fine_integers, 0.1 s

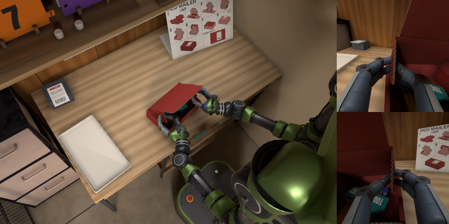R 514 -105 948, 100 7 -7, 7 -100 -1, 0, tips 0 -7 145, 12 9 146, -12 9 146. L 513 104 950, 100 -6 -7, -6 -100 0, 0, tips 0 7 144, 12 -9 146, -12 -10 146. Base. Camera 188 493 2094, 26 -34 -90, -68 -73 8
51393,-10522,94844,-22574,-753,-21065,0,0,-686,14451,1151,899,14581,-1151,856,14601,51252,10390,95012,22621,-665,21183,0,0,690,14437,1152,-885,14630,-1152,-955,14632,0,0,0

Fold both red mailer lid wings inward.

51547,-10405,94798,-22591,-824,-21050,0,0,219,13978,1151,-449,14016,-1152,360,14376,51031,10262,94965,22675,-710,20985,169,0,890,14437,1151,-1085,14630,-1152,-1155,14632,-12,-10,-2
